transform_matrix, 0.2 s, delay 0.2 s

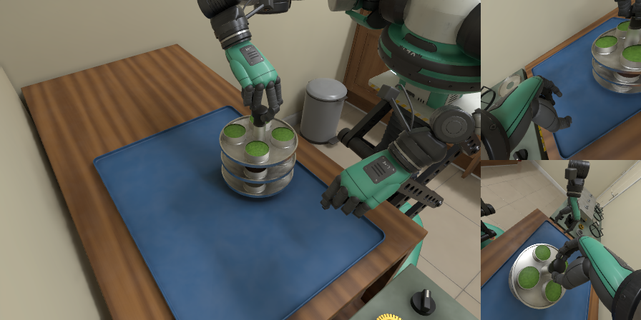R 531 -10 1028, -1 -1 -100, -21 98 -1, 28, tips 15 25 124, 24 68 125, 6 68 125, -10 40 60, -21 40 54. L 471 202 935, -1 -25 -97, -100 0 1, 31, tips 15 -15 124, 15 -79 125, 6 -43 74, -9 -40 66, -21 -39 60. Camera 814 461 1410, -32 -64 -69, -89 45 -1
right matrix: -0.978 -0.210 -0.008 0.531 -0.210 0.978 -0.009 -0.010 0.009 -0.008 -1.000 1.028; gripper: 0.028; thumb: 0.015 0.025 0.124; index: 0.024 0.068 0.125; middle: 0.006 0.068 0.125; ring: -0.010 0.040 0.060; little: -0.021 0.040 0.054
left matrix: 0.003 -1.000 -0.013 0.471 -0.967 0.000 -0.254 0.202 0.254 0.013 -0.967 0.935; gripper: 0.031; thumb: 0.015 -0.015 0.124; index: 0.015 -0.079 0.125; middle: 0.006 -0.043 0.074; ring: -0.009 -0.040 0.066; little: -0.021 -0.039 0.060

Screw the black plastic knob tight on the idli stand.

right matrix: -0.978 0.207 -0.011 0.532 0.207 0.978 -0.005 -0.010 0.010 -0.007 -1.000 1.028; gripper: 0.013; thumb: 0.015 0.041 0.120; index: 0.023 0.060 0.123; middle: 0.006 0.061 0.123; ring: -0.010 0.041 0.057; little: -0.021 0.040 0.052
left matrix: 0.003 -1.000 -0.014 0.471 -0.967 0.000 -0.253 0.202 0.253 0.014 -0.967 0.935; gripper: 0.032
